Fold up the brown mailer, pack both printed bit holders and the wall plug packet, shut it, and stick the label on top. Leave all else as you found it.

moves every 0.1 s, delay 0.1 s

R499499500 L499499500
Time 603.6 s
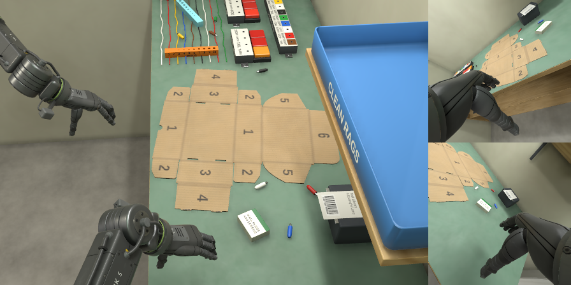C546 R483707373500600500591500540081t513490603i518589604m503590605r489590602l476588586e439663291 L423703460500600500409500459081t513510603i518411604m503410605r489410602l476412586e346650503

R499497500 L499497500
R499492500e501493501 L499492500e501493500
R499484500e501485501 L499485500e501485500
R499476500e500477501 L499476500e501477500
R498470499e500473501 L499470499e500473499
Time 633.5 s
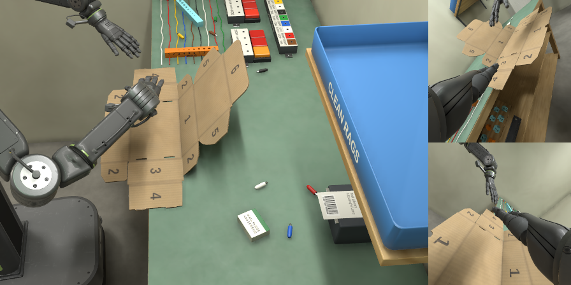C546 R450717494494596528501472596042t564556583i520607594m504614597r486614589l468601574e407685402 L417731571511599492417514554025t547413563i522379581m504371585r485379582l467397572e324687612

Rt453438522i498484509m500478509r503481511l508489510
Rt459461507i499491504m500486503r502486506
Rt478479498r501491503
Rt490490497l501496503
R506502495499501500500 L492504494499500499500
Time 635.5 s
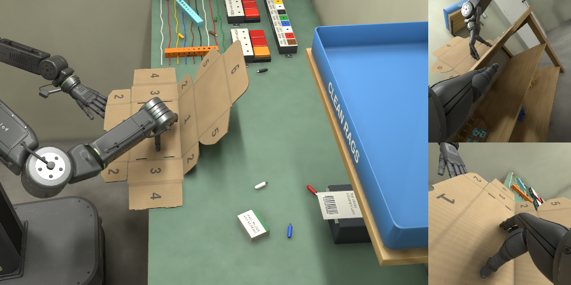C546 R460739488496600504508497600081t513489603i518588605m503591604r490590602l476588586e411688411 L403761521527595483420533551025t547413563i522379581m504371585r485379582l467397572e305712567

Rm500498502 L504493443e504511452
L502484464501500501500e504506476
L500476485501500502500e504502498
Rm500497502 L499471498502500503500e505501508
Rt500499499 L501470501502500503500e507502508
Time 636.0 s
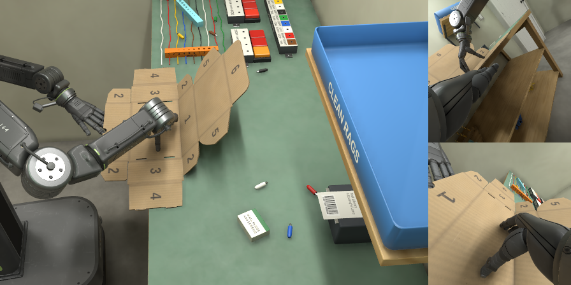C546 R460739488496600504508496600081t513490603i518588605m503591605r490590602l476588586e411688411 L404754506525595484420530551025t547413563i522379581m504371585r486380583l467397572e307715556

Rt500498499m500497502 L504469502502500504500
Rt500498499 L507470501502500504500r499498498l500499499
R499508499t500497498m500497501 L510470501503500504500e521508503
Rt500497498 L513472502503500504500r499498498e527509505
L517474502e532509508
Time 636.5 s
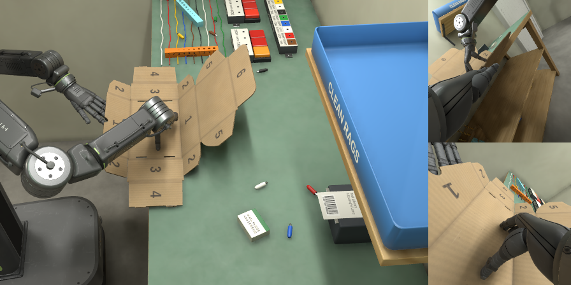C546 R460738488496600504508496600081t512488602i518588605m503590605r490590602l476588586e411688411 L406742507519597488418523552025t547413563i522379581m504371585r486379583l467398573e313718557

L522478502r499498497e536509509
L527482502r498498497e539507510
L530488502500500500500r498498497l499498497
L531493502r497495495l498498497
L532499502r496493493l498497496
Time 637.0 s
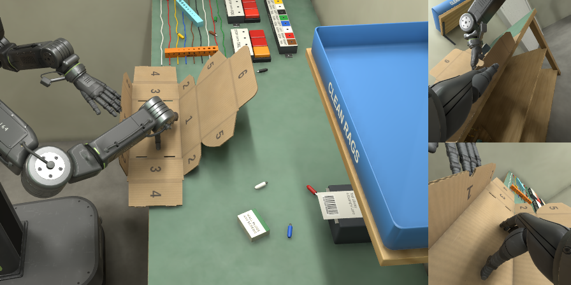C546 R460738488496600504508496600081t512488601i518588605m502590605r490590602l476588586e411688411 L416736508517598489417521553025t547413563i522379581m504372586r488384588l467397572e328721560

L531503502m499499499r495491490l499499499
Rm502496502 Lr494492490e523499511
Rt500502502m503495502 L499500502l501501501
Rt500503502m503494502 L478498505500500500500r495497494
L464500511r495499498
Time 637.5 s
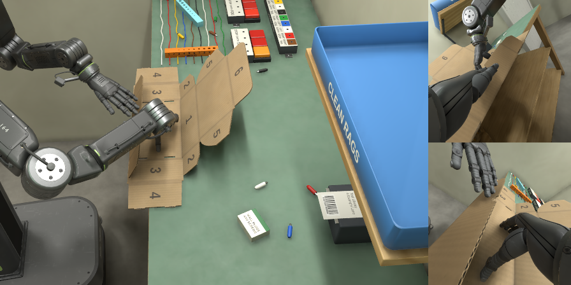C546 R460739488496600505509496600081t513486601i518588605m503592605r490590602l476588586e411688410 L421736509518598489418521553025t547413563i522379581m504371585r486376580l466397571e333720564

Rt500503501m502493502 L459505519r495500498
L461510528r497500499
Rm502492503 L467511538500501501500r498500499
Rm502491503 L477509550500503501500r499497494
L486507560500505500500r502499498
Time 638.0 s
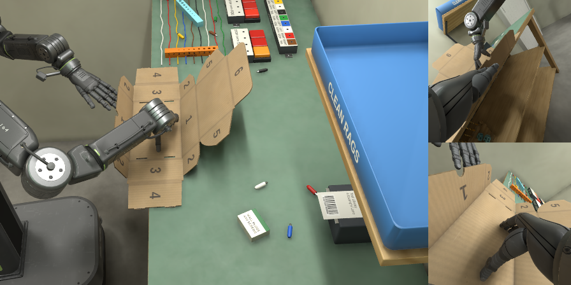C546 R460739488496600505509496600081t513487601i518588605m503592605r490590602l476588586e411688410 L405739521518598488418521554025t547413563i522379581m504371585r482379582l467397571e317713578

Rt500501500m503491502 L492506565500505500500r503500500
Rt500500499m503491502 L495504557500504500500r503500500
Rt499499499m503491502 L497502536r502500500
Lr501500500
Rt500501502
